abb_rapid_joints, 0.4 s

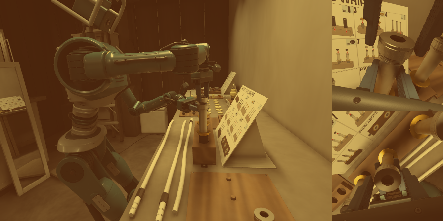R joints 90 14 -83 80 -91 97 115, 492 -17 234, 0 1 -100, -75 -66 0, 54. L joints 20 24 -40 113 -146 33 -1, 494 -19 177, 64 -74 -22, -76 -65 0, 31. Torso joints 415. Base. Camera 229 -871 388, 10 97 -23, 99 -12 -7
T_ROB_R: MoveAbsJ [90.0,13.7,-82.6,80.5,-91.1,97.1,115.4], vmax, fine, tool0;
T_ROB_R: g_MoveTo 53.5;
T_ROB_L: MoveAbsJ [20.1,23.9,-40.4,112.8,-145.9,33.2,-1.1], vmax, fine, tool0;
T_ROB_L: g_MoveTo 31.1;
Set_torso [414.6];
Set_base [0.0,0.0,0.0];

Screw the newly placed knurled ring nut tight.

T_ROB_R: MoveAbsJ [90.2,13.7,-82.9,80.6,-90.9,96.9,65.3], vmax, fine, tool0;
T_ROB_L: g_MoveTo 0.0;
Set_base [0.3,0.1,0.0];
